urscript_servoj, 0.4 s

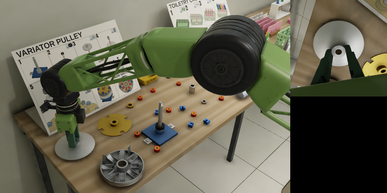R joints -13 62 55 0 63 157, 1094 233 821, 0 0 -100, 58 -82 0, 32. Torso joints 567. Base. Camera 486 640 1495, 50 -64 -58, -79 -62 0
servoj([-0.2215, 1.0791, 0.9670, -0.0014, 1.0959, 2.7471])
rq_move(177)
set_torso([0.567])
set_base([0.000, 0.000, 0.0000])

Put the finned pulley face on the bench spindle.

servoj([-0.2215, 1.0708, 0.9635, -0.0014, 1.1073, 2.7470])
rq_move(201)
set_base([0.000, 0.000, -0.0001])
